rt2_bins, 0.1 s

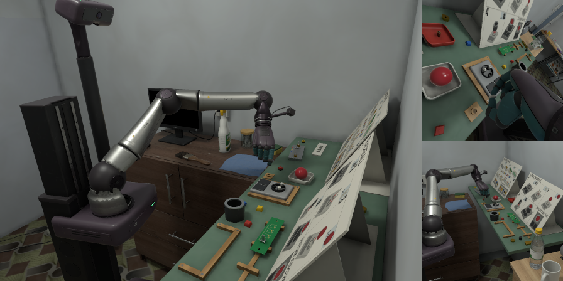R 557 240 64, 0 0 -100, 16 -99 0, 0, tips 17 35 106, 19 55 108, 7 44 63, -10 42 57, -22 42 51. Base. Camera 630 -694 501, -27 90 -34, 96 27 -6

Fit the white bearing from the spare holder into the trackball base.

0 132 115 127 128 128 121 254 128 128 128 128 128 128 128 128 128 128 128 128 128 128 128 128 128 128
